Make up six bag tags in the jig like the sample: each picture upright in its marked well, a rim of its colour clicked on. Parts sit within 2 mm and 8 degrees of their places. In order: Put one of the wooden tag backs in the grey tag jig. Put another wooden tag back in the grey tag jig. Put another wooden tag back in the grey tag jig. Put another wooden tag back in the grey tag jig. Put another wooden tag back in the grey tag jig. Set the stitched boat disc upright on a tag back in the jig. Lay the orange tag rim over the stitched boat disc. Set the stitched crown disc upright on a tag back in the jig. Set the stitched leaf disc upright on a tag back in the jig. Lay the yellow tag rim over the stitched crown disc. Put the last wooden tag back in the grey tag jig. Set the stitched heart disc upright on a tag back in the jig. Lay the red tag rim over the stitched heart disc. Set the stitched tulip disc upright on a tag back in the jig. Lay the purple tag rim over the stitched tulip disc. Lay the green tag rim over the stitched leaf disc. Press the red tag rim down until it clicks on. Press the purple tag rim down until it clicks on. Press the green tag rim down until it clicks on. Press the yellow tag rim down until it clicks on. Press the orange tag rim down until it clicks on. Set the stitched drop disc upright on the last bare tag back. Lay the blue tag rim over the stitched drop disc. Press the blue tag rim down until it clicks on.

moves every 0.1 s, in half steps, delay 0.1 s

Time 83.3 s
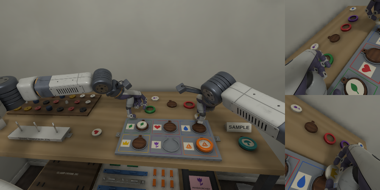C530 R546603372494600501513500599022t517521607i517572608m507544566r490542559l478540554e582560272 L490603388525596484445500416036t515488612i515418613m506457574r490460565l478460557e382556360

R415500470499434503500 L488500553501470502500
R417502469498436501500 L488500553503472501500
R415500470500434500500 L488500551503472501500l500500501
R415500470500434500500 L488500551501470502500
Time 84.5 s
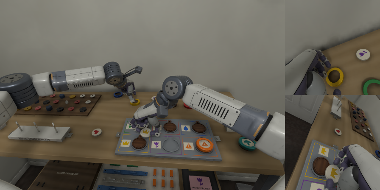C530 R493604352498600493404500528022t517521607i517572608m507544566r490542559l478540554e573564292 L482605422526596501505500400036t515488612i515418613m506456574r490460566l478460559e395555361

R474516490500478500500 L498520516500490500500
L500506504500496500500
hold
hold
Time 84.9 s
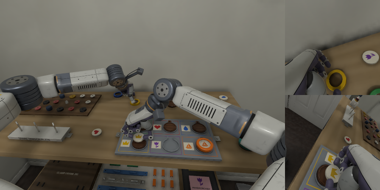C530 R490606350499600493402501518022t517521607i517572608m507544566r490542559l478540554e571566295 L482608424526597502510500400036t515488612i515418613m506456574r490460566l478460559e396557361

R497508497501502502500 L503506503
R494516496503502501500 L506514504
R495518498e503498497 L505524502
R497514499e500498500 L502526499
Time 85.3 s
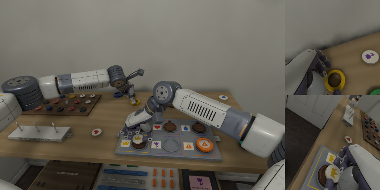C530 R489609350499600494402500519022t517521607i517572608m507544566r490542559l478540554e572567295 L483610424526597502510500400036t515488612i515418613m506456574r490460566l478460559e398558361

R499510498 L500524500
R500508500 L500516500
Rt499502499i501495498 L500508500
R500504500 L500504500
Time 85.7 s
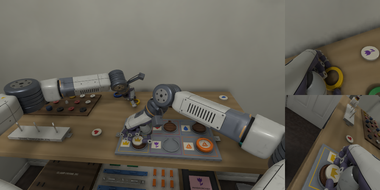C530 R489610350499600494402500519022t517521607i517572608m507544566r490542559l478540554e572567294 L483614424526597502509500400036t515488612i515418613m506456574r490460566l478460559e398560361

hold
hold
hold
hold
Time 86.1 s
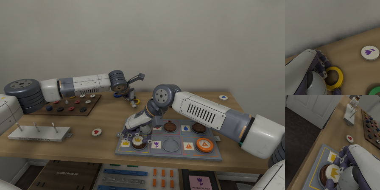C530 R489610350499600494402500519022t517521607i517572607m507544566r490542559l478540554e572567294 L483614424526597502510500400036t515488612i515418613m506456574r490460566l478460559e398560361

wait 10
Lt499499500
hold
hold
hold
hold
hold
Lt500501500
hold
hold
hold
hold
Lt501500501
hold
hold
Lt501500500
hold
hold
hold
hold
hold
Lt499500500
hold
hold
hold
hold
hold
hold
hold
Lt499500499
hold
hold
hold
Lt501500501
hold
hold
hold
hold
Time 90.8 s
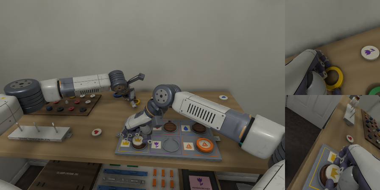C530 R489610350499600494402500519022t517521607i517572607m507544566r490542559l478540554e572567294 L483614424526597502510500400036t515488612i515418613m506456574r490460566l478460559e398560361

hold
hold
hold
hold
hold
hold
hold
Lt500501500
hold
hold
hold
hold
hold
Lt499500500
hold
hold
hold
hold
hold
hold
hold
hold
hold
hold
hold
hold
hold
hold
hold
Lt500500499
hold
Lt501500500
Lt500500501
hold
hold
hold
Rt500503499i500496499
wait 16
Lt499500500
hold
hold
hold
hold
hold
hold
Lt500501500
hold
hold
hold
hold
hold
hold
hold
hold
hold
hold
hold
Lt500500499
hold
hold
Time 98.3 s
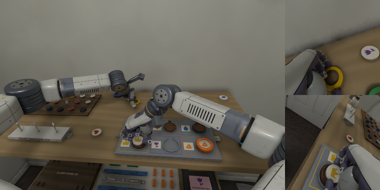C530 R489610350499600494402500519022t517521607i517572607m507544566r490542559l478540554e572567294 L483614424526597502510500400036t515488612i515418613m506456574r490460566l478460559e398560361

Lt500500501
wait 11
R502496499
R503494497
R503496497
R503502497
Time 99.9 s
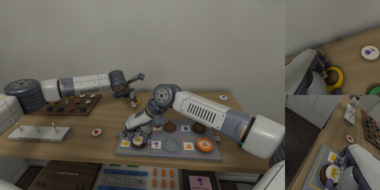C530 R489610349499600494402500519022t517521607i517572608m507544566r490542559l478540554e572567294 L483614424526597502509500400036t515488612i515418613m506456574r490460566l478460559e398560361

R503506497
R502508499
hold
hold
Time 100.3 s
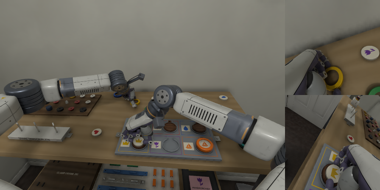C530 R489610349499600494402500519022t517521607i517572608m507544566r490542559l478540554e572567293 L483614424526597502510500400036t515488612i515418613m506456574r490460566l478460559e398560361

hold
R500502500498500501500
R502500499496500500500
R502502499
R500504500
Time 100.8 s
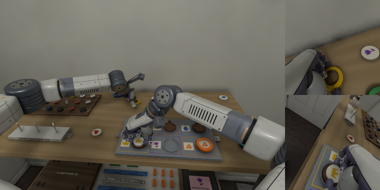C530 R490610349499600493402500519022t517521607i517572608m507544566r490542559l478540554e572567294 L483614424526597502510500400036t515488612i515418613m506456574r490460566l478460559e398560361

hold
hold
R500500500t499502500i500498500 Lt501495495i501505495
R500496500t500500501i500499500
R500486500t500498500i500502500 Lt501497497i501503497
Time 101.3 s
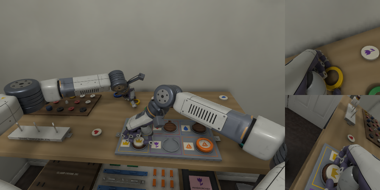C530 R490610348499600492402500519022t517521607i517572608m507544566r490542559l478540554e572567294 L483614424526597502510500400033t516486610i515420610m506456574r490460566l478460559e398560361

R501476502500504500500t500496500i500505500 Lt499500502i500502502m500500499
R516468511500516500500t499493502i499508502m500500502r500500502l500500501 Lt499499503i500504502m500500497r500500497l501500498
R535468524498530501500m500499505r500499504l500500502 L500496500t499498501i500505500
R557478541497544503500m500500505r500499505 L500486500t501495498i501504497m500500497r500500497l501500497
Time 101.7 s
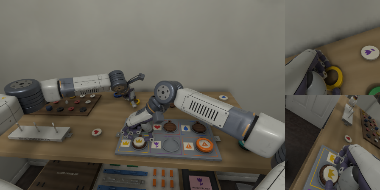C530 R492605350498600492404500527031t516516608i516578609m507544567r490541560l478540554e574564292 L483614424526597502510500400033t515487611i515420611m506456572r490460564l479460558e398560361

R571492552495556504500m500500505r500499504l500500502e520486467 L501474497m500500497r500500497e498480501
R578498560495564502500e520486465 L503456481500506500500m500500497l500500498e487468499
R575500561495564502500m500499502r500500502l500500502e515486474 L505446461500512500500t500496499m500500497r500499498l500500498
R568500562497564503500m500500501 L505458432501516502500
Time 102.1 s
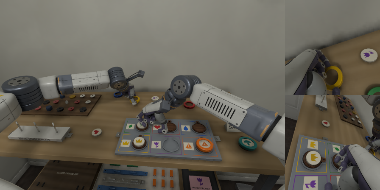C530 R507603361492599490423500564033t516514609i516580610m506544573r490540565l478540557e577562285 L483607421526597502507500400032t516486609i516420609m506456569r491460561l479460555e395555361

R565500563497564503500m500500501l500500502 L507478412500520500500
R559500564498564505500l501499502 L509492402500524500500i500504500m500500499r499499499l500499499e462488499
R553500566500564504500 L509498402500524500500e469488498
R545500568500564504500 L509500402498524501500e475492498
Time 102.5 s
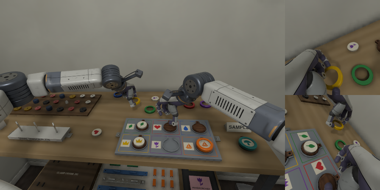C530 R520603375484599493461500592033t516514609i516580610m506544574r490540566l479539559e577560285 L485602403526597499492501400032t516485609i515420609m506456567r490459560l479460554e388552360

R539502568500564504500 L509502402498524501500e484496498
R529500572500564504500 L511502401498524501500e488496499
R523500573500564504500 L511500401498524501500e491498500
R517500573502564504500 L509500402500524500500e497496499
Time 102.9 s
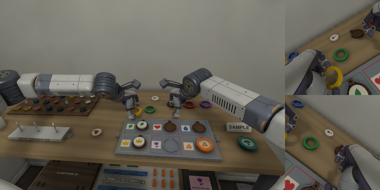C530 R527603390479598501507500600033t516514609i516580610m506544574r490540566l479539559e573558292 L487603382525597494475500403032t516485609i515420609m506456567r490459559l478459554e385551360

R511502576502564504500 L509500402500524500500e502494499
R508506577502564504500 L509502402497522499500e506496499
R504512575503562503500 L511502406497522499500
R500522561503552503500 L509508422498520501500
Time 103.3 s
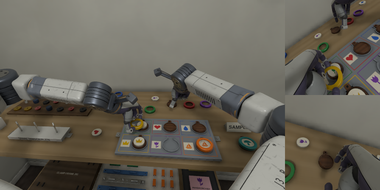C530 R530604406479597512551501586033t516514609i516580610m506544574r490540566l479539559e563557306 L489603360524597490459500409032t516485609i515420609m506456566r490459559l478459554e386550360

R498528545503540501500 L506514443500514500500
R498522525502522499500 L503510468500508500500
hold
R500500500500502500500
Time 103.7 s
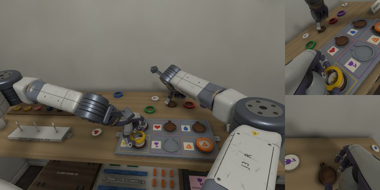C530 R530608415482597518570500571033t516514609i516580610m506544574r490540566l479539560e557559312 L490605350522597488451500413032t516485609i515420609m506456566r490459559l478459554e387552360

hold
L501502502
R496506502 L502512499501500502500
R497514503 L505522496502500504500
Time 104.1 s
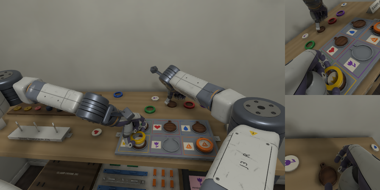C530 R530608415482597518571500571033t516514609i516580610m506544574r490540566l479539560e557559312 L490605350522597488451500413032t516485609i515420609m506456566r490459559l478459554e387552360

R499522503 L505522498
R500526500 L502516499
R497524499 L500510500
R498518501 L500506500
